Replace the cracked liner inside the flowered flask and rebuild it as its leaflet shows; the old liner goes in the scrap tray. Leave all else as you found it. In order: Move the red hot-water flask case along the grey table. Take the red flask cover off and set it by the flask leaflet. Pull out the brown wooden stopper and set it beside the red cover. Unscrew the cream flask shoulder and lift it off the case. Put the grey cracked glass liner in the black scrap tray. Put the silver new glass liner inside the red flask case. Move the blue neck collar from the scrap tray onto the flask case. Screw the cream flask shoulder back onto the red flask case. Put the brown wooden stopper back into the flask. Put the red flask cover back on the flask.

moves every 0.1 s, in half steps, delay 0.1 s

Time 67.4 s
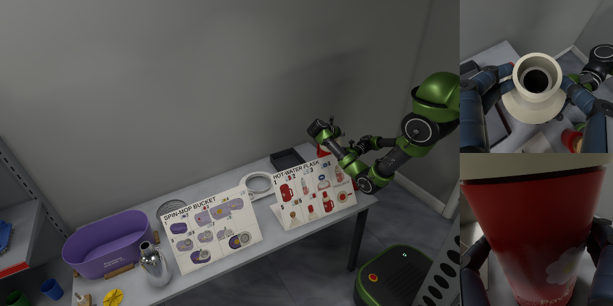C537 R615772582401510506506500600108t500439646i512564647m488564647e713719537 L612734580523564573595500470053t500536645i512465647m488466646e625725475

R501498496500506500500 L503498497500478500500t500489498i500508499m500507499
R502498494500510500500 L505500498500454500500t500474492i500517496m500517496
R502498494500516500500 L510500497500432500500t500462486i500526493m500526493
R502498494500518500500 L511498498500414500500i500526492
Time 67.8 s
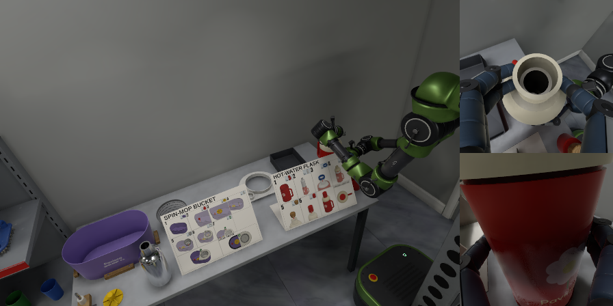C537 R614772581401510511511500599108t500439646i512564647m488564647e715721533 L612734581506565576600500492050t500534644i512467646m488467646e631728469

R504498495500520500500 L511498498500406500500i500528492m500528492
R503498497500522500500 L511498500502404501500
R503498497502522501500 L510498502502404501500
R503498497502522501500 L509498504504406501500
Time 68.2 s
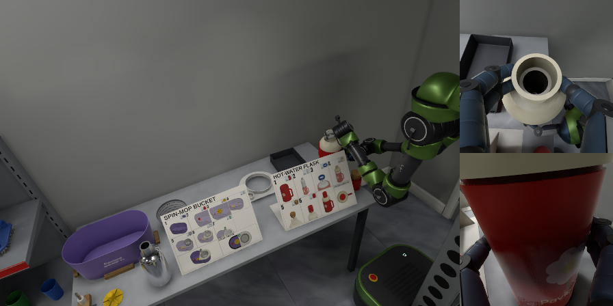C537 R614772581403511522522500598108t500439646i512564647m488564647e719725526 L613734580466566567589501545050t500534644i512467646m488467646e640731459

R503498499502522501500 L509498506504406501500
R503498499500522500500 L508498507504406501500
R503498499500522500500 L507498509502404501500
R503498499500522500500 L505498508501404503500
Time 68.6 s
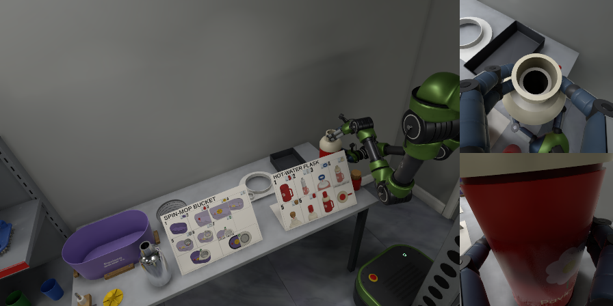C537 R614772580406511533533500594108t500439646i512564647m488564647e722728520 L613734581435565539553501585050t500534644i512467646m488467646e643730464

R504498500502522501500 L505498508501408503500
R504498500502518501500 L503496508503422503500
R504496500502514501500 L501496503504442501500
L500496500502466501500
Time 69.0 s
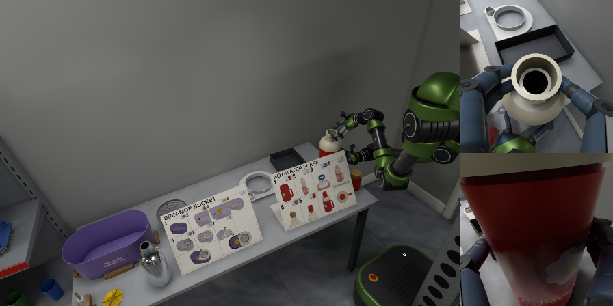C537 R614772580409511541541500591108t500439646i512564647m488564647e724729516 L614734582424565509512501599050t500534644i512467646m488467646e647727476

R503496499500506500500 L499496497502484501500
R503498499 L499498497
hold
hold
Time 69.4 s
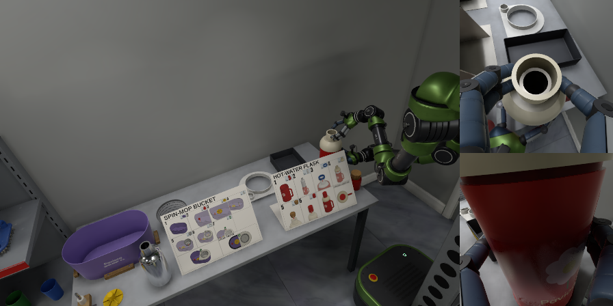C537 R614772580411511544544499590108t500439646i512564647m488564647e725729514 L614734582424565501501500600050t500534644i512467646m488467646e648724482

L499498497500504500500t500473492i500521495m500522495
R502498501500500500500 L499498497500506500500t500491498i500507499m500508499
L497498497500506500500t500501500i500499500m500499500
L497498497500508500500t500502500i500498500m500498500
R502498501500496500500 L498498495500518500500t500502500i500497500m500497500
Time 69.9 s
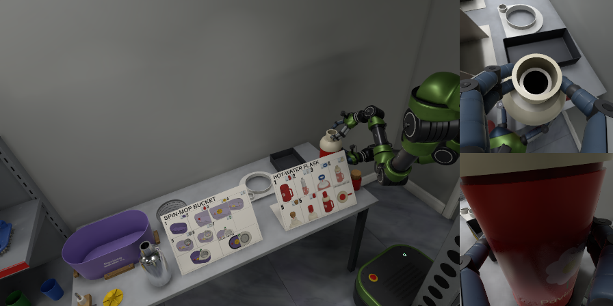C537 R614772581411511543544499590108t500439646i512564647m488564647e725729515 L614734582424565502503501600052t500535644i512466647m488466646e648725481

R504498501500494500500 L498500493500534500500t500503500i500496500m500496500
R502496501500488500500 L497500490500560500500t500506501i500494500m500494500
R502496501500482500500 L498500489500586500500t500506501
R501496503500478500500 L494498487502602501500
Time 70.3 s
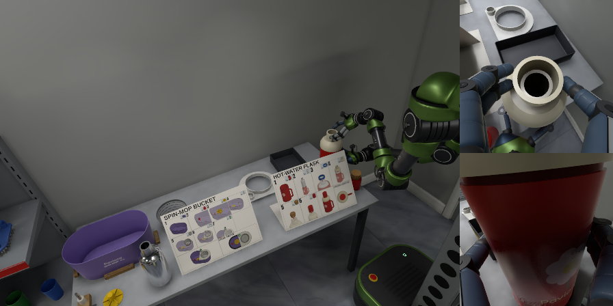C537 R615773581409511541541500591108t500439646i512564647m488564647e725729516 L613734581425565515521501598060t500540645i512462647m488462646e646727475

R501496503502476501500 L494496487503608499500t500501500
R501498503502476501500 L494496489503608499500t500499500
R501498503500476500500 L492494493503612499500
R501498503500476500500 L491494494503618499500
